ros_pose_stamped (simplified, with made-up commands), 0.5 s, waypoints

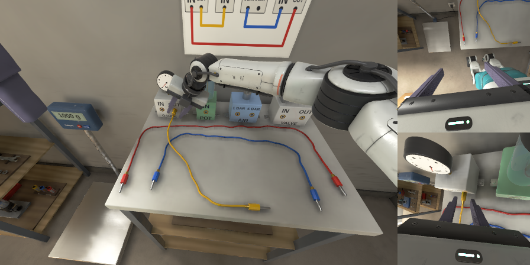R 648 94 61, 34 42 -84, -8 -88 -47, 40. L 282 245 358, 0 0 -100, 0 -100 0, 128. Base. Head 0 46. Camera 151 0 454, 70 0 -72, 0 -100 0
right_pose: {position: {x: 0.6480, y: 0.0940, z: 0.0607}, orientation: {x: -0.956, y: 0.080, z: -0.159, w: 0.235}}
right_gripper: {position: 0.0404}
left_pose: {position: {x: 0.2818, y: 0.2447, z: 0.3578}, orientation: {x: 1.000, y: 0.000, z: 0.000, w: 0.000}}
left_gripper: {position: 0.1280}
base: {forward: 0.0000, left: 0.0000, turn_left: 0.000}
head: {pan: 0.000, tilt: 0.798}

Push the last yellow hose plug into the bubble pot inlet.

right_pose: {position: {x: 0.4842, y: -0.0127, z: 0.1026}, orientation: {x: -0.939, y: 0.306, z: -0.081, w: 0.134}}
left_pose: {position: {x: 0.2816, y: 0.2445, z: 0.3579}, orientation: {x: 1.000, y: 0.000, z: 0.000, w: 0.000}}
base: {forward: 0.0001, left: 0.0000, turn_left: 0.000}
head: {pan: 0.001, tilt: 0.797}
